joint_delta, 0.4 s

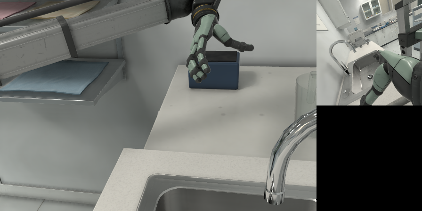R joints 56 97 152 213 115 109 -21, 284 -723 271, -44 -70 -56, -85 53 1, 96, tips 15 -37 106, 21 130 107, 4 130 108, -13 131 105. Torso joints 620. Camera -465 -743 589, 85 22 -49, 21 -98 -7

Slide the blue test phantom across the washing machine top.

R446457485484372401430500t500501500i500500500m500500500r500501500
